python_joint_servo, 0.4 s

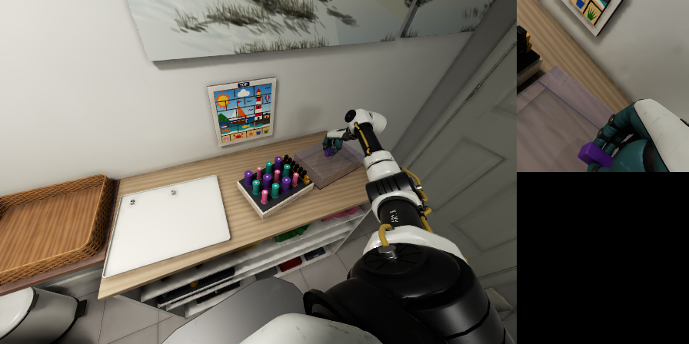R joints 33 55 56 65 -69 -36, 477 -644 95, 0 0 -100, 99 10 0, 13, tips 15 31 124, 21 60 125, 4 59 125, -13 58 122, -28 56 110. Torso joints 398. Base. Head -29 46. Camera 68 -45 640, 60 -33 -73, -48 -88 0
arm.servo_j([0.573, 0.960, 0.979, 1.139, -1.202, -0.624])
arm.gripper.move(0.013)
arm.move_thumb(0.015, 0.031, 0.124)
arm.move_index(0.021, 0.060, 0.125)
arm.move_middle(0.004, 0.059, 0.125)
arm.move_ring(-0.013, 0.058, 0.122)
arm.move_little(-0.028, 0.056, 0.110)
torso.move(0.398)
base.move(0.000, 0.000, 0.000)
head.move(-0.499, 0.800)

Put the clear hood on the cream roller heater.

arm.servo_j([0.579, 0.993, 1.036, 1.147, -1.246, -0.575])
arm.gripper.move(0.000)
arm.move_thumb(0.016, 0.045, 0.120)
arm.move_index(0.021, 0.054, 0.123)
arm.move_middle(0.004, 0.056, 0.124)
arm.move_ring(-0.013, 0.055, 0.121)
